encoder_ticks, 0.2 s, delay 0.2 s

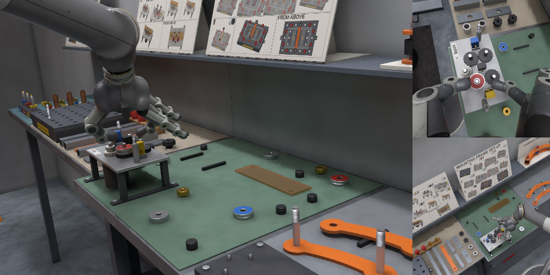R joints 64 -2 47 119 21 65 -16, 539 8 125, 35 41 -85, 78 -63 2, 39, tips 0 -32 158, 30 122 160, 0 30 161, -30 124 158. Torso joints 592. Base. Camera -133 -750 388, 76 60 -27, 60 -80 -9
2772,2021,2586,3398,2289,2783,1871,39,0,-32,158,30,122,160,0,30,161,-30,124,158,592,0,0,2048

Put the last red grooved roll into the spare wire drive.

2774,2101,2559,3307,2224,2771,1951,39,0,-32,158,30,126,156,0,30,161,-30,125,157,592,0,0,2048
